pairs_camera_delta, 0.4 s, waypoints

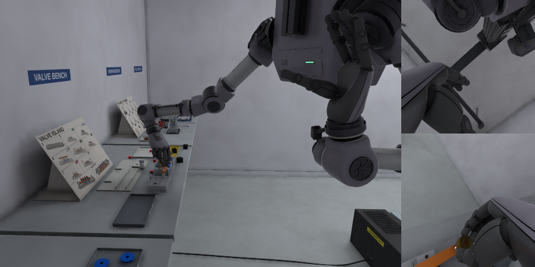R -168 132 1282, -1 97 24, 56 20 -80, 18, tips 16 30 124, 22 64 125, 5 63 125, -12 43 56, -28 40 51. L 188 -146 485, -78 -60 -18, -63 76 15, 96, tips 15 12 123, 26 -105 124, 5 -106 125, -16 -106 122, -40 -102 103. Base. Camera 545, 1 -97 -24

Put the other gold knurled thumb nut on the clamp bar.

R: position x=+0 y=+9 z=+2 rotation rx=-0.9 ry=-0.6 rz=+0.3 grip=-15 thumb thumb_x=+2 thumb_y=+18 thumb_z=-5 index index_x=-1 index_y=-8 index_z=-2 middle middle_x=+0 middle_y=-9 middle_z=-4 ring ring_x=+0 ring_y=+0 ring_z=+0 little little_x=+0 little_y=+0 little_z=+0 | L: thumb thumb_x=+0 thumb_y=+0 thumb_z=+0 index index_x=+0 index_y=+0 index_z=+0 middle middle_x=+0 middle_y=+0 middle_z=+0 | base forward=+0 left=+0 turn_left=+0.0
